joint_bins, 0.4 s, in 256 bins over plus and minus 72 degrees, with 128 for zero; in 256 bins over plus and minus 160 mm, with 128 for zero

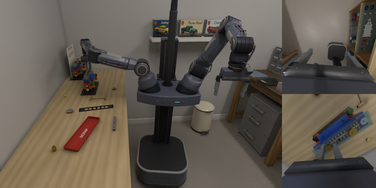R joints 84 55 -91 64 76 95 143, -180 -686 173, 0 0 -100, 92 -38 0, 28. L joints -7 23 0 77 -20 83 10, 495 237 321, 0 0 -100, 0 -100 0, 110. Torso joints 573. Base. Camera 1243 -130 697, -88 -6 -47, -7 100 1

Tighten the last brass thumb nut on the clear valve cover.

128 126 132 127 125 126 71 64 128 128 128 128 128 128 128 255 128 128 128 128
